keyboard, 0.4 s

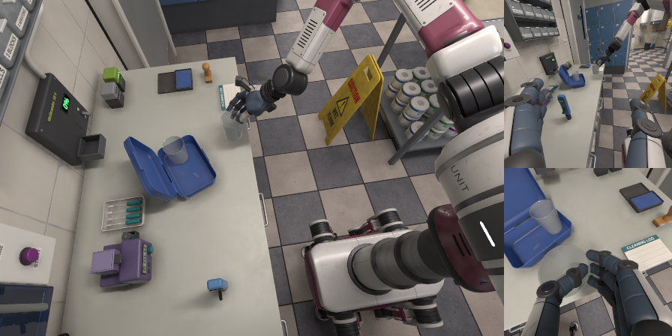R -70 685 535, -68 72 11, 16 0 99, 0, tips 0 -8 145, 23 6 146, 0 8 147, -23 3 146. L 118 499 -127, -38 17 91, 92 20 35, 126, tips 0 76 145, 23 -74 147, 0 -74 147, -23 -74 147. Camera 818, -2 90 44, 100 2 0

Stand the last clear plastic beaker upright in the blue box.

R> a36 r2 s44
